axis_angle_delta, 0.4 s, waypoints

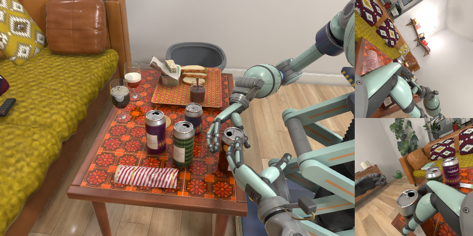R 408 33 104, -25 77 -58, 95 31 0, 83, tips 15 1 126, 21 96 127, 4 101 126, -12 100 121. L 360 155 208, -34 -94 7, -94 34 1, 96, tips 15 12 123, 21 -104 125, 4 -106 126, -13 -107 122. Camera 508 632 641, 8 -80 -60, -99 -11 1

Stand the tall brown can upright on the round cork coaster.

right position: 0.0 0.0 0.0; gripper: 8.0; thumb: 0.0 -0.7 -0.2; index: 0.1 0.4 -0.1; middle: 0.0 -0.1 -0.1; ring: 0.0 0.0 0.0
left thumb: 0.0 0.0 0.0; index: 0.0 -0.2 0.0; middle: 0.0 0.1 0.0; ring: 0.0 0.0 0.0
